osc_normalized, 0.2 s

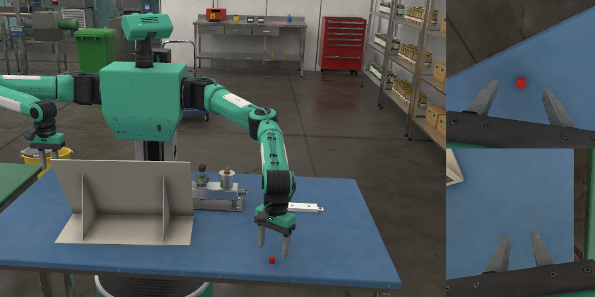R 422 -272 971, 0 1 -100, 0 -100 -1, 33. L 759 529 889, 0 -1 -100, -58 -81 0, 71. Base. Camera 1963 463 1634, -94 -7 -34, -8 100 2

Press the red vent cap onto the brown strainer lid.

[0.000, 0.000, 0.000, 0.000, 0.000, 0.000, 0.40, 0.000, 0.000, 0.000, 0.000, 0.000, 0.000, -0.30, 0.000, 0.000, 0.000]
